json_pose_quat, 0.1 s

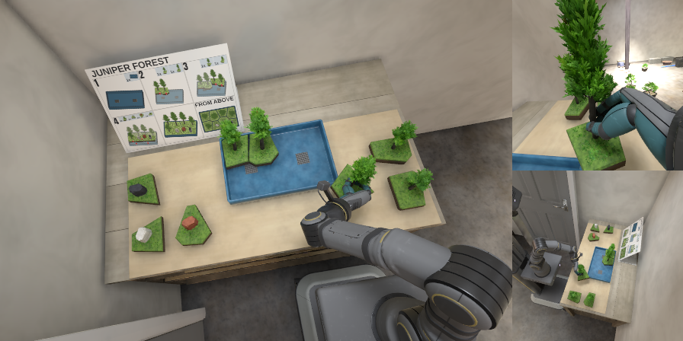R 426 37 152, 77 -19 -61, -23 -97 0, 5, tips 13 31 104, 17 47 106, 3 49 105. Base. Camera 181 282 961, 37 1 -93, -15 -99 -7
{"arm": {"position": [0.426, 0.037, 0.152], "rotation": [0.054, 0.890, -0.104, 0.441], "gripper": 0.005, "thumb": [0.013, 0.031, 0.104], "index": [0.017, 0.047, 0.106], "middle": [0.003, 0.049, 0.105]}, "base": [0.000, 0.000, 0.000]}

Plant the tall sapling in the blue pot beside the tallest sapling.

{"arm": {"position": [0.465, 0.064, 0.169], "rotation": [0.006, 0.896, -0.006, 0.444], "gripper": 0.000, "thumb": [0.016, 0.045, 0.098], "index": [0.017, 0.036, 0.101], "middle": [0.004, 0.044, 0.103]}}
